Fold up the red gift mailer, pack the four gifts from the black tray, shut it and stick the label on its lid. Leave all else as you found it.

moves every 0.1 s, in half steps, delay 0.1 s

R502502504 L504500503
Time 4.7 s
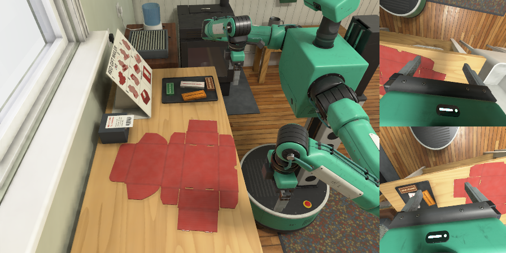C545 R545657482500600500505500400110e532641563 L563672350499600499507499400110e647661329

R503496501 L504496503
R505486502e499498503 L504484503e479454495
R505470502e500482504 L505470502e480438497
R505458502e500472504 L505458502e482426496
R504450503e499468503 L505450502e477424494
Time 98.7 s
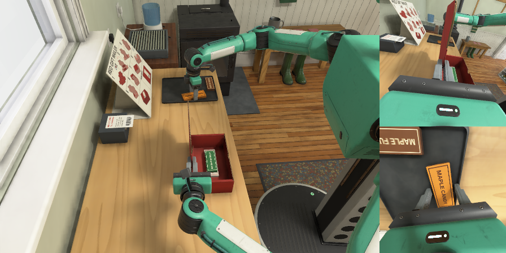C545 R503707513500600500529500404060e594646549 L502670378497517598600499503005e588664275

hold
hold
R503504501500500500460
R503504501500500500460
R503504501500500500460
R504504500500500500490
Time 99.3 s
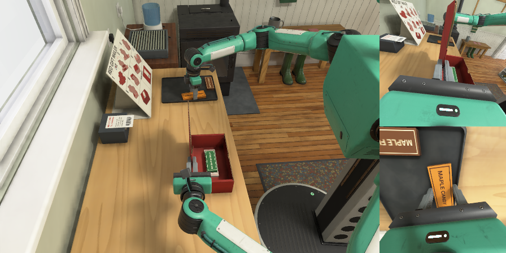C545 R503707513500600500528500404049e594645549 L502670378497517598600499503005e588664275

R504504500502500499490
R504504500502498499490
R504484498
R504450495
R511432474500488500500
R524442438500468500500
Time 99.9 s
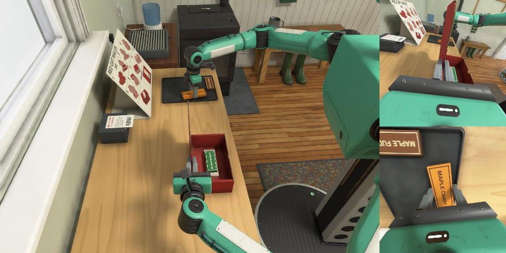C545 R504702513500600501529501404049e593644549 L502670378497517598600498503005e588664275

R534456405500452500500
R540464387500444500500e450498461
R541468379500442500500e445498454
R543468376499440498500e441502447
R542470377499442498500e436504439
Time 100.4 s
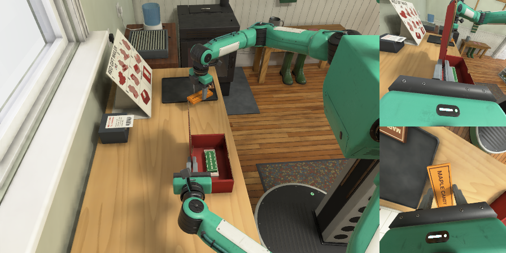C545 R512689487499600501568501426049e588641546 L502670379497517598600499503005e588665275

R538476379499446498500e435508432
R530482380499452498500e433508424
R518490380500460500500e430506413
R512496381500468500500
R509498383500472500500
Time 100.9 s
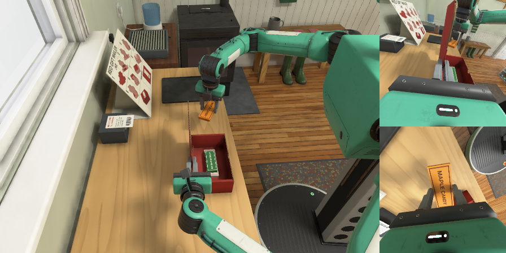C545 R520683453500600501594501467049e573641530 L502670379497517598600499503005e588664275

R507500384498472501500
R505500385498472501500
R507502384500474500500
R508502385500474500500e461498392
R505516407498478501500e473502410
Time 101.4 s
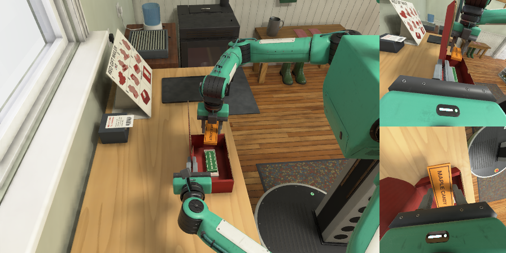C545 R521683423500600501600500491049e559642504 L502670378497517598600499503005e588664275

R505538436498486501500
R505560466498492501500
R503570489
R502564499
R504544503
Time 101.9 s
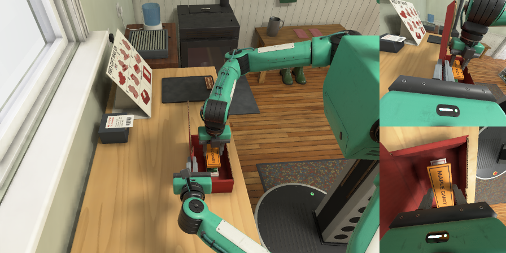C545 R522695404500600501600500506049e556646491 L502670378497517598600499503005e587665275

R504524503
R503508501
R503502501
hold
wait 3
R503500505
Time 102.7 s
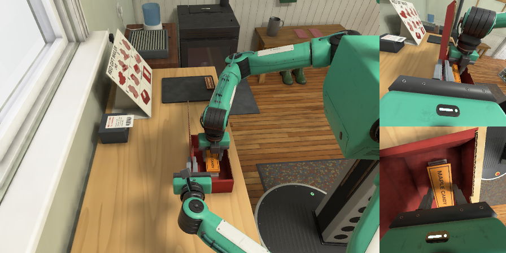C545 R522701404500600500600500506049e557650491 L502670378497517598600499503005e588665275

R504500507
hold
hold
R504500500500500500515
R503496501500500500514
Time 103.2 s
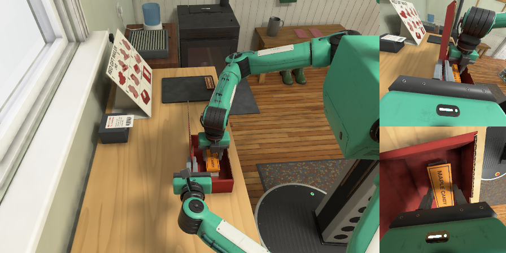C545 R522701405500600500600500506050e557650492 L502670378497517598600499503005e588665275

R504488503
R505460504
R506432511
R507430530
R505444554
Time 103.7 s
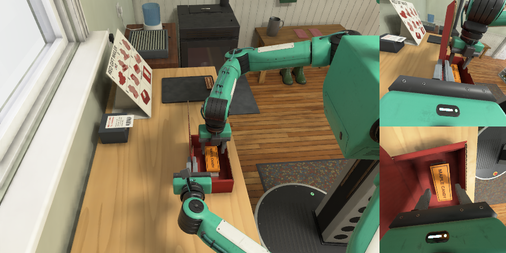C545 R522693406499600500600501506063e556646493 L502670378497517598600499503005e588665275

R502468585e515482562
R500488608e527490581
R500498617499498498500
R501500619
R499500620
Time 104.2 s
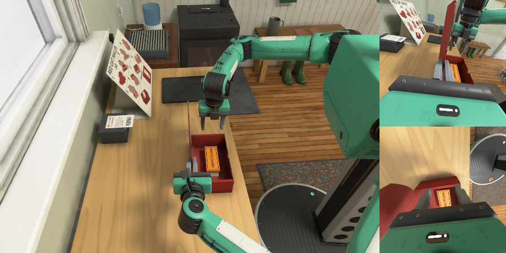C545 R522684430500600500600500507063e563641514 L502670378497517598600499503005e588664275

R500502617
R501508619
R501512623e552494565
R504518629
R507524630
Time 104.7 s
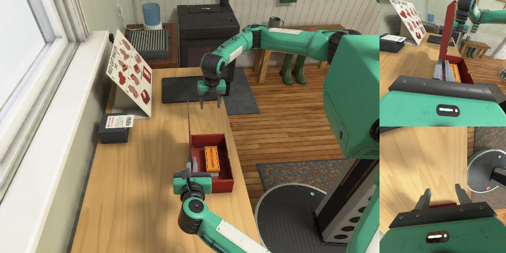C545 R522686467500600500600500507063e580639539 L502670378497517598600499503005e588664275

R508526631500498500500
R506526632
R505526631
R507528630e537494523
R507526630
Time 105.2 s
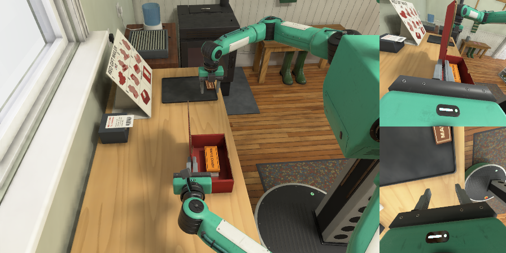C545 R523693504500600500600500508063e602638556 L502670378497517598600499503005e588664275

R505526631
R506526632501498502500
R507524621
R507516573
R502506521
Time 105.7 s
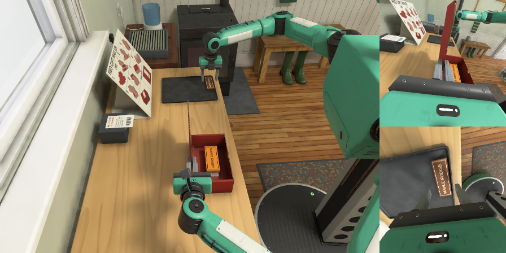C545 R525700538500600500600500509063e618635564 L502670378497517598600499503005e588665275

hold
hold
hold
hold
hold
R503500496
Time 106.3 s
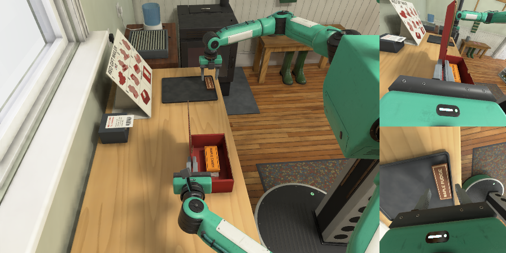C545 R525700539500600500600500509063e619635564 L502670379497517598600499503005e588665275

hold
hold
hold
R501518502500500500487
R500534504
R500538504
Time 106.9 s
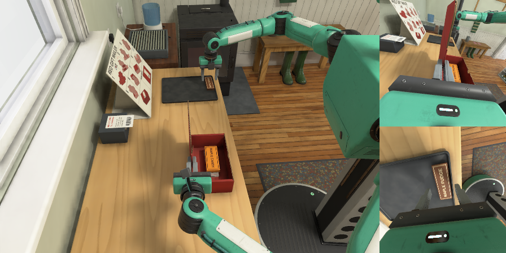C545 R525701539500600500600500509051e618635564 L502670379497517598600499503005e588665276

R501530502500498500500
R504516498
R504504498500500500500
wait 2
R504504498500500500460
R504504498500500500460
